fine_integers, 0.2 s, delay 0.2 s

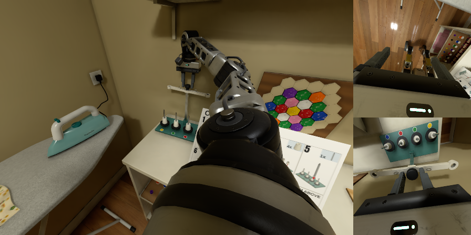R 293 -704 274, 0 0 -100, 100 3 0, 37. L 341 146 310, 0 0 -100, 0 -100 0, 110. Base. Head -66 35. Camera 76 -80 536, 33 -74 -58, -91 -41 0
29289,-70377,27398,21835,22556,-9,3721,34051,14610,31038,-31413,2,5,11000,0,0,0,-11483,6192

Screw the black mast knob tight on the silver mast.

29284,-70367,27416,14560,27805,4,3721,34050,14609,31038,-31411,3,9,11000,-10,0,0,-11463,6189
